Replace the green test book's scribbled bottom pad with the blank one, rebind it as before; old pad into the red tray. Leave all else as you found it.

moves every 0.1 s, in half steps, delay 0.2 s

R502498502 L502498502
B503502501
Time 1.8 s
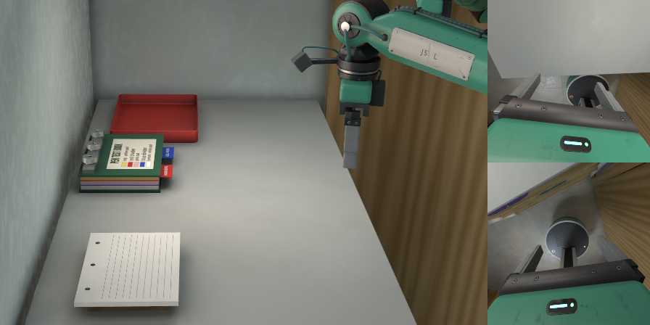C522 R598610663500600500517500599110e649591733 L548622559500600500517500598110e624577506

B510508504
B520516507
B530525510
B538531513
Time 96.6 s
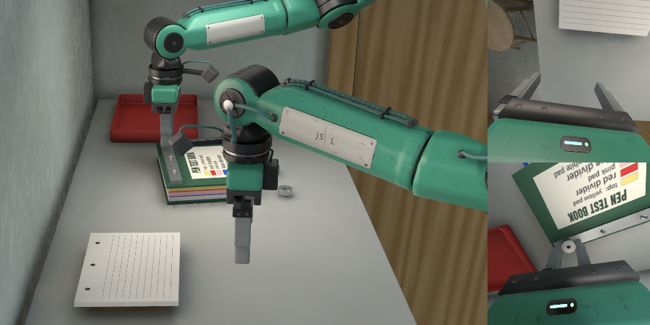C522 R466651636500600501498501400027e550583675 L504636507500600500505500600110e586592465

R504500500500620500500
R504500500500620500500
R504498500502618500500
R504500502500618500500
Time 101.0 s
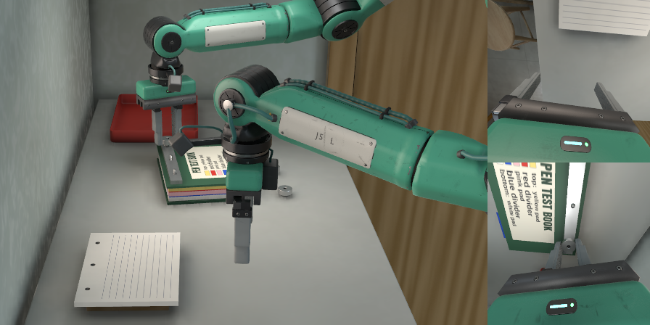C522 R466651636501600500416501446027e552587671 L504636507500600500505500600110e586592465

R500492502500388500500
R502494502500432500500
R502496502500476500500
hold
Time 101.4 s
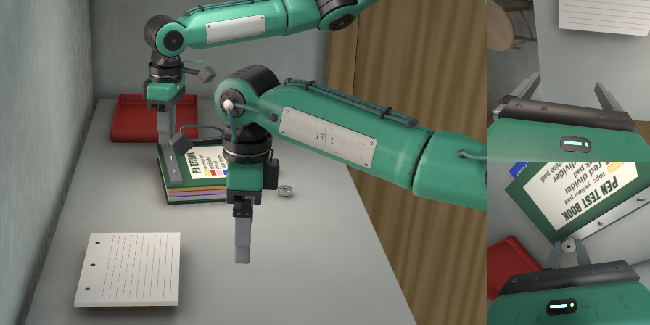C522 R466650636500600501478501402027e550583675 L504636507500600500505500600110e586592465

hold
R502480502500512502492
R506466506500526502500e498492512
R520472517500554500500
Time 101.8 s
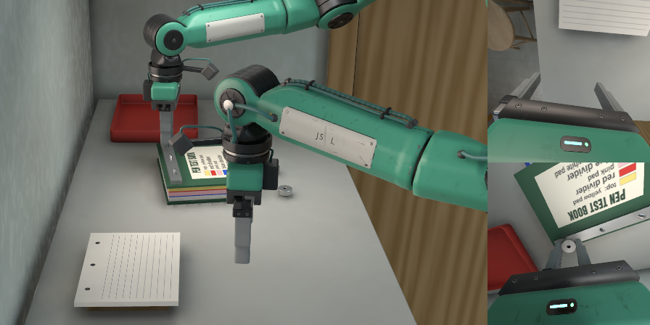C522 R466650636500600501498501400027e550583675 L504636507500600500505500600110e586592465

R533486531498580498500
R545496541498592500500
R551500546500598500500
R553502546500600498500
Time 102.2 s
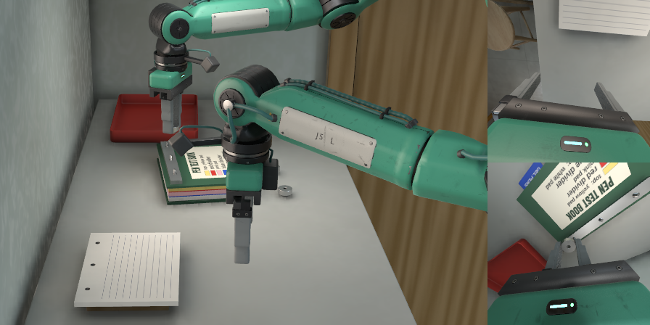C522 R468645638500600501468501405027e553585680 L504636507500600500505500600110e586592465

R551504548500602498505
R549504547500600500492
R551504546500600500500
R551502546500600500504
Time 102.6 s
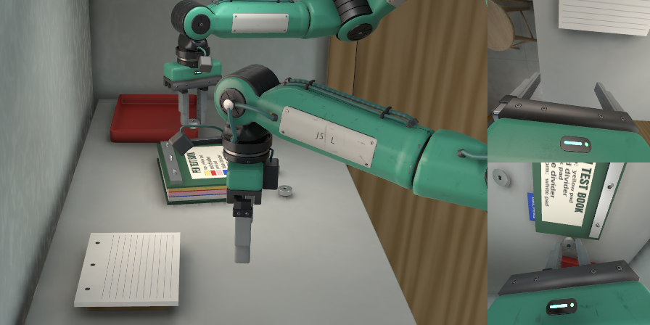C522 R480645649500600500408500460027e565593688 L504636507500600500505500600110e586592465

R551502546500600498500
R549504545500600498500e552538492
R547508541500598500500
R537518531502594500500
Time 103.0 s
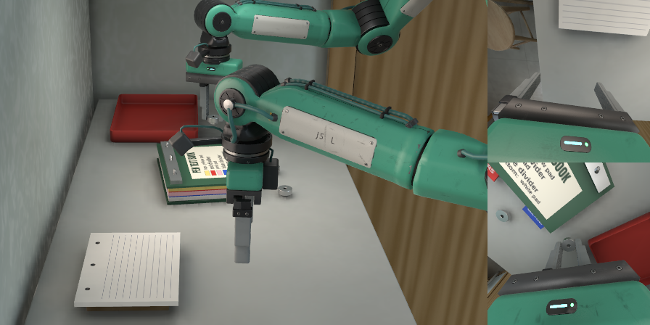C522 R490646659500600499406501535026e577602692 L504636507500600500505500600110e586592465

R523528521502586498500
R512536510500574498500
R504540502500560500500
R502542500500538500500
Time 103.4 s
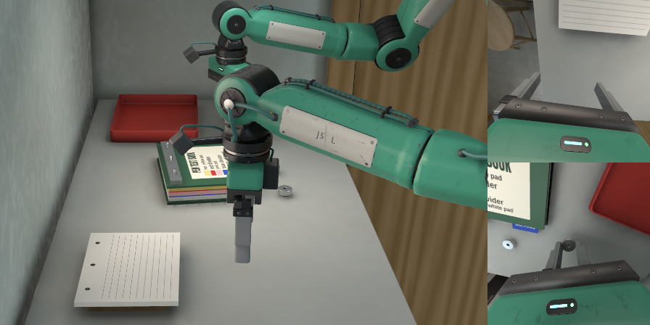C522 R498650667501600500451501587026e587609687 L504636507500600500505500600110e586592465

R502542502500522502500
R504536502
R502528500
R502516500500500500500
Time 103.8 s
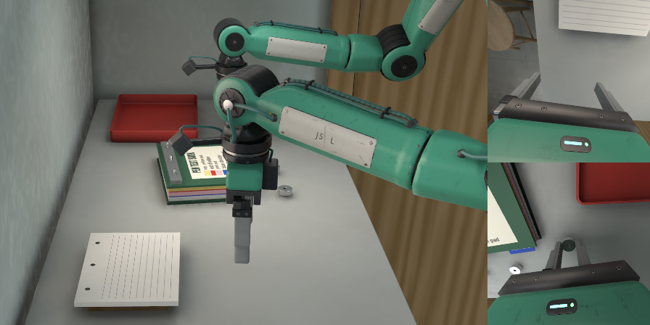C522 R498659667501600499482501598026e590612681 L504636507500600500505500600110e586592465

hold
hold
hold
R502500502500500500500
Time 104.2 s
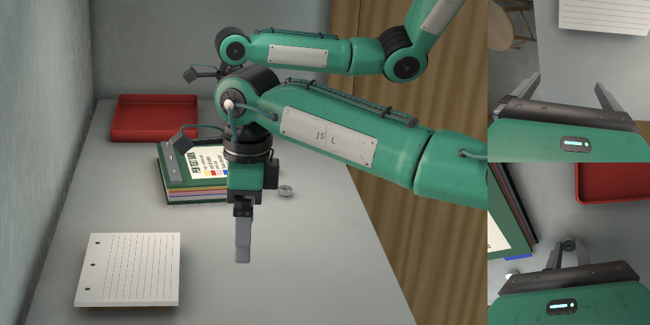C522 R498663667500600499483501599026e590613681 L504636507500600500505500600110e586592465

hold
hold
hold
R502498502
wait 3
R502498500500500500516
hold
hold
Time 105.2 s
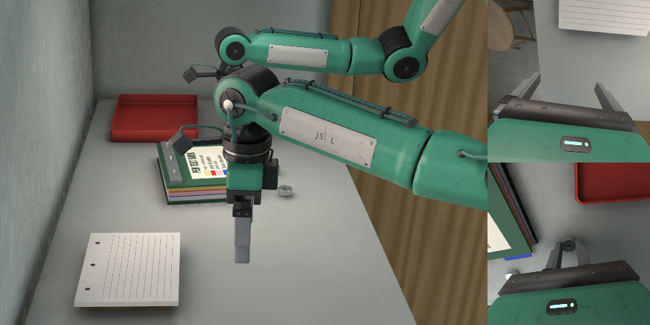C522 R498663667500600499484501599026e590613681 L504636507500600500505500600110e586592465

hold
L502498502500500500465
R502492500 L499500520502498500500
R502480500 L493502548506496500500
R500466500 L488504578510494500500
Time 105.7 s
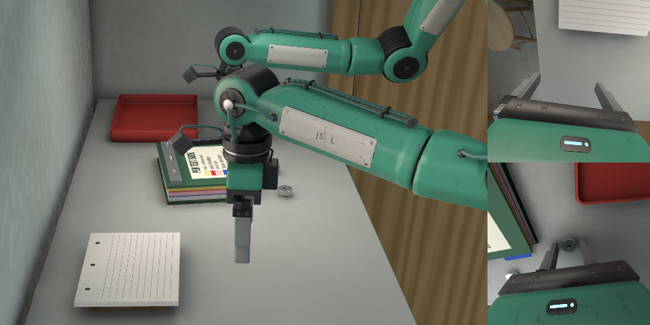C522 R498663667500600499484501599042e590613681 L504636507500600500505500600104e586592465

R500454502 L483506604512494502500
R502448502 L480506619514492502500
R504446500500498500533 L480506623514492500500
R496450492496498498500 L480508623514492500500
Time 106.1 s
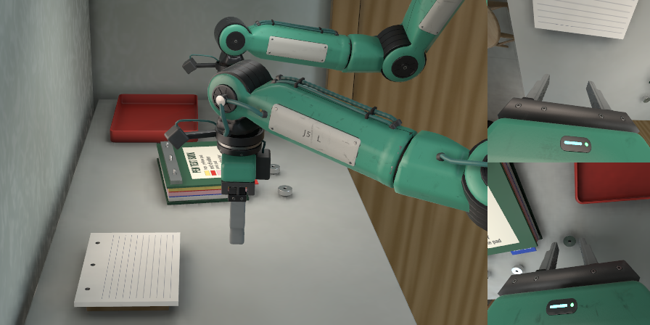C522 R498656667500600499484501599042e589612682 L501638523500600507501493600075e581597474

R483456477488500498500 L480506623516490502500
R469470459482500497500 L480508621516490502500
R460486447476500495500 L478508621516492502500
R452494441472498495500 L478506621516492502500
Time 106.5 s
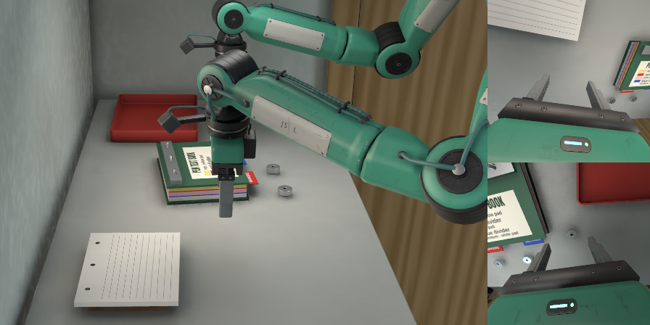C522 R496645665501600495483505598075e586611681 L496640550498598518495482598075e574603492

R452496441472498495500 L480506619516492500500
R456496443474500497500 L480506619516492502500
R462496449476500497500 L480506617514490502500
R471494459480500497500 L485504602512492502500
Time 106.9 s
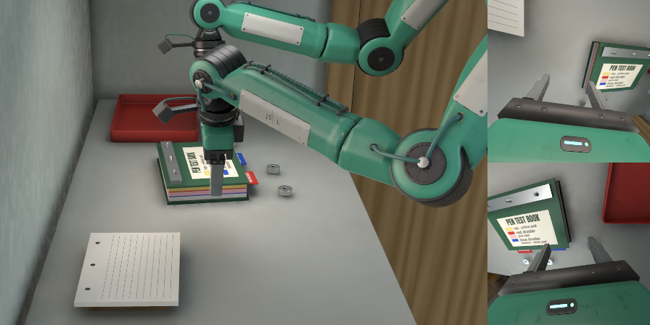C522 R487644654505598479483522596075e575607673 L491642574496596528489472595075e569606510

R479496469486500500500 L488502578510494502500
R489496482492500500500 L493500544
R496496492 L500500516504498500500
hold
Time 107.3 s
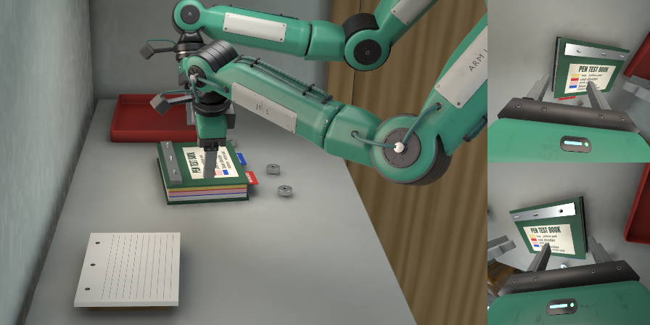C522 R479643643507592462483539591075e568603667 L486643599493593537484462591075e565606526

hold
hold
hold
hold
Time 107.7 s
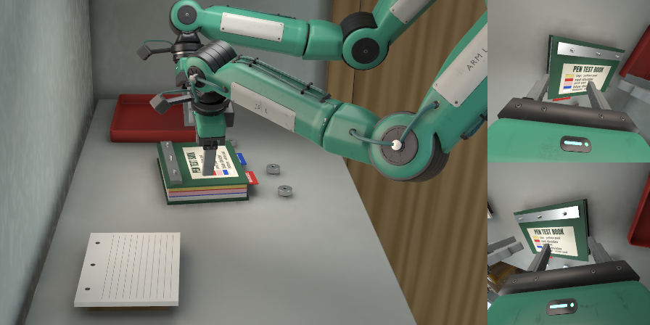C522 R478643642508592461483540590075e567602667 L486644601493592539483461590075e565606527

L504496498
hold
hold
R502500500 L502500498
R502516496 L500516498
